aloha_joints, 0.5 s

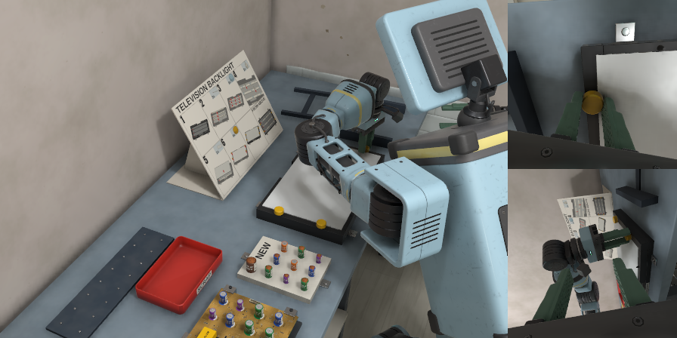R joints 120 93 -103 133 -163 -17 150, 454 -240 158, 56 82 -8, -7 -6 -100, 50. L joints 118 3 -80 74 81 -97 91, 552 -36 51, 0 0 -100, -37 93 0, 24. Torso joints 284. Base. Camera -609 924 1025, 73 -36 -59, -44 -90 1
[2.062, 0.052, -1.399, 1.285, 1.411, -1.694, 1.591, 0.22, 2.095, 1.625, -1.800, 2.321, -2.852, -0.289, 2.623, 0.46, 0.284, 0.000, 0.000, 0.000]

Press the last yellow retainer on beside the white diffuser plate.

[2.064, 0.051, -1.395, 1.283, 1.412, -1.697, 1.590, 0.64, 2.095, 1.625, -1.801, 2.320, -2.851, -0.289, 2.622, 0.46, 0.284, 0.000, 0.000, 0.000]
